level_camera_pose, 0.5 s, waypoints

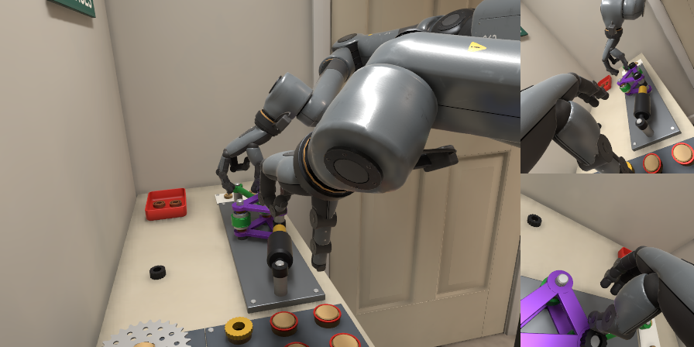R -52 290 801, 0 100 0, -99 0 15, 38, tips 22 21 123, 26 76 125, 6 76 125, -13 40 67. L 34 212 437, -12 94 31, 36 34 -87, 96, tips 17 13 122, 29 -106 123, 6 -108 124, -13 -40 67. Base. Camera 395, -2 31 95, 100 5 0
R487572450500600500401500515038t500500500i500500500m500500500r500500500 L509553359488594531536534413096t500500500i500500500m500500500r500500500 B500500500

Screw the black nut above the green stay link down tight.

R496573457500600500401500514042t495497501r500500499 L509553360488594531536533413096i500501500 B500500498
